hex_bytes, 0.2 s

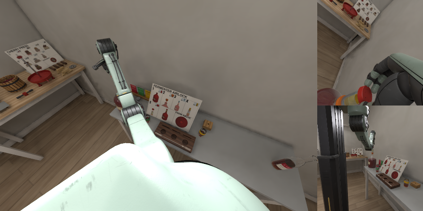R -316 452 629, 12 98 15, -70 -2 72, 31, tips 20 32 148, 31 84 150, 8 80 150, -13 52 67. Camera 861, 0 79 61, 100 0 0

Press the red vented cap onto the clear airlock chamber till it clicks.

80C7FD81F7856DE812DDB800800800800800800800800800800800800
